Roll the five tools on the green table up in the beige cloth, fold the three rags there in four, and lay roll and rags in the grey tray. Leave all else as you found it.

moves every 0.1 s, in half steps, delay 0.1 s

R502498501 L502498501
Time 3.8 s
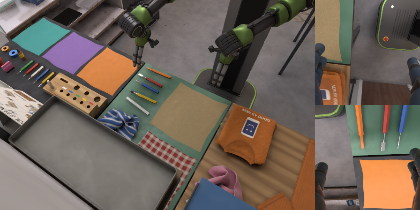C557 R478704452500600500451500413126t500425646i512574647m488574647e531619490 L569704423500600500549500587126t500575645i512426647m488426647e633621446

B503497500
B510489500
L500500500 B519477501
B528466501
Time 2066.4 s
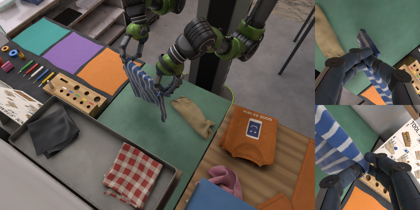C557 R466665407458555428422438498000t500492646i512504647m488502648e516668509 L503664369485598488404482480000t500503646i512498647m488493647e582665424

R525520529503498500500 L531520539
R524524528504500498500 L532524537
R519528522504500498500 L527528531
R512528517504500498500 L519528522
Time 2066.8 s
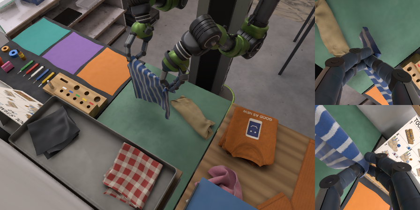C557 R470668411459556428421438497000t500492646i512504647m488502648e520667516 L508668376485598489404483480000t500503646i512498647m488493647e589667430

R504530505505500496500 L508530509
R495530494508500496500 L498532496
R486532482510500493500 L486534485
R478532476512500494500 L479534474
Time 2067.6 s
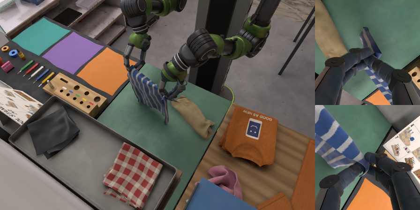C557 R466680407463566435418444490000t500492646i512504647m488502648e514669506 L505680372486598489403484480000t500503646i512498647m488493647e589667430

R478532473509500494500 L477532475
R478532473509500494500 L478534473
R476532472512500494500 L478534473
R475532471512500494500 L476534472
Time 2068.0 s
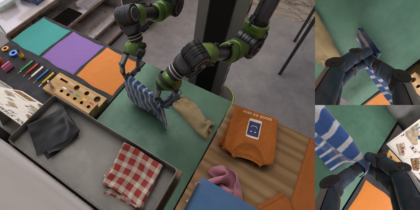C557 R461686402465571439416448487000t500492646i512504647m488502648e510669499 L501686367485598489403483480000t500503646i512498647m488493647e586667428

R475532471511500496500 L476532472
R475532471509500494500 L476532472
R476530472509500494500 L476530472
R475528471509500494500 L476530472
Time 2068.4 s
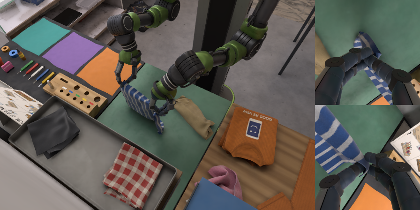C557 R457692396468576444414451484000t500492646i512504647m488502648e505669492 L496692362486598489403484480000t500503646i512498647m488493647e583665425

R475528471509500494500 L476530472
R475530471509500494500 L475530471
R475528471509500494500 L475528471
R475526471511500496500 L475528471
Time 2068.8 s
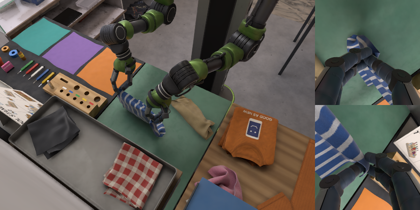C557 R452698391471580448412456481000t500492646i512504647m488502648e499668484 L491697357485598489403483480000t500503646i512498647m488493647e580664421

R475526471511500496500 L475526471
R475526471509500494500 L476526472
R475526471508500496500 L475526471
R475524471508500496500 L475526471
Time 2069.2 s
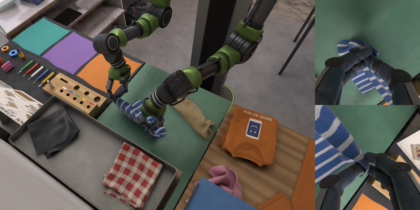C557 R447703386473584453411460478000t500492646i512504647m488502648e494667477 L487702351486598489403484480000t500503646i512498647m488493647e575661417

R475524471508500496500 L475526471
R474524468509500494500 L475524471
R473522469509500494500 L475524471
R473522469509500494500 L475522471
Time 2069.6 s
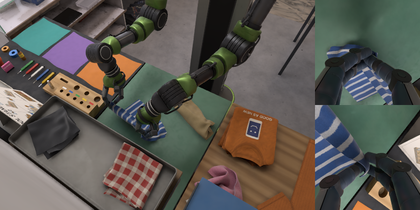C557 R443707380476587458410464476000t500492646i512504647m488502648e489664469 L482707346485598489404483480000t500503646i512498647m488493647e571658413

R473522469509500494500 L475522471
R475520471508500496500 L476520472
R483512480507500498500 L484512481
L493506490
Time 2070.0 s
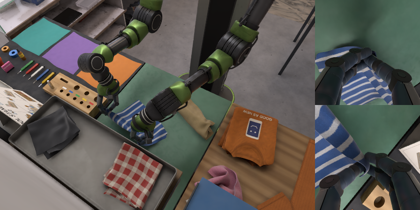C557 R438711376479590462409467474000t500492646i512504647m488502648e484660463 L478711341486598489403484480000t500503646i512498647m488493647e567655409

hold
hold
hold
hold
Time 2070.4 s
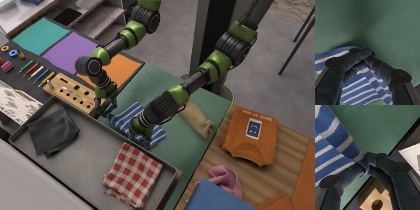C557 R437712374479591464409468474000t500492646i512504647m488502648e483659461 L476712340485598489404483480000t500503646i512498647m488493647e566654408

hold
hold
hold
hold
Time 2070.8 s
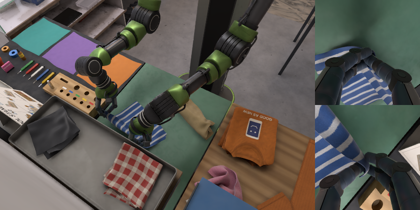C557 R437712374479591464409468474000t500492646i512504647m488502648e483659461 L476712340485598489404483480000t500503646i512498647m488493647e566654408

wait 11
R510492510499500502500 L505498504
R518484519498498503500 L507498508500498500500
R525480527496496505500 L509498512503498500500
R527480528495494506500 L510498513
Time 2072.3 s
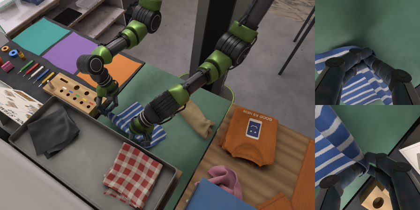C557 R439710377478590462410467473000t500492646i512504647m488502648e485661464 L477712340485598489404483479000t500503646i512498647m488493647e566655409

R526484525495494506500 L512498514
R526488525496494505500 L513500512503498500500
R526490525496496505500 L512500511504498498500
R526494525496496505500 L513500512
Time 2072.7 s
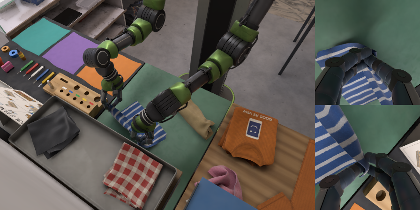C557 R444708381476588459412463471000t500492646i512504647m488502648e489664469 L479712342486599491404484478000t500503646i512498647m488493647e568656410

R528498526499496504500 L513500512504498498500
R529500525499496504500 L515500514504498498500
R529502525500496503500 L516502512505498496500
R529506525500496503500 L518504513505500496500
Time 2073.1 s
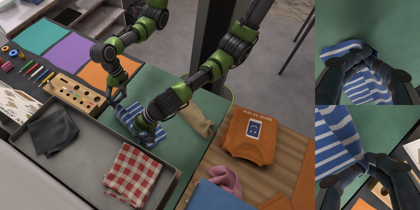C557 R448708385475587458413461469000t500492646i512504647m488502648e494666475 L481712345488599493404486476000t500503646i512498647m488493647e569657411

R530508523500496503500 L518504513505500496500
R530510523500496503500 L519506514
R530510523499496502500 L520506513504498498500
R529512525499496502500 L520508513505498496500
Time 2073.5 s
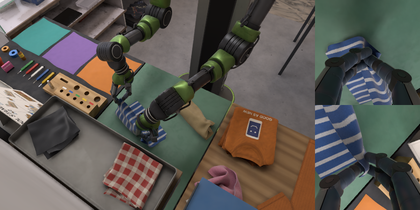C557 R453709388475587458415459468000t500492646i512504647m488502648e496667478 L484713346489599495404488476000t500503646i512498647m488493647e570658412

R527512523500494503500 L518508513507498498500
R529514522 L518508513505500496500
R527514521502496501500 L519510514504500498500
R527516521502498501500 L519510514504500498500
